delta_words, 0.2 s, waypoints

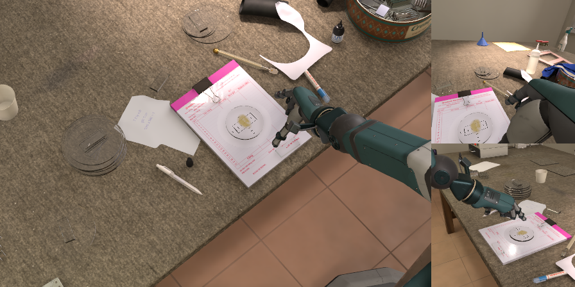R 137 1354 737, -54 84 5, 8 0 100, 71, tips 15 -12 123, 15 104 124, 6 43 74. Camera 1477, 0 90 45, 100 0 0

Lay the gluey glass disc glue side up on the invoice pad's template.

R right 17 up 10 near 13 cw 1 close 1t500500500i500502499m500500500
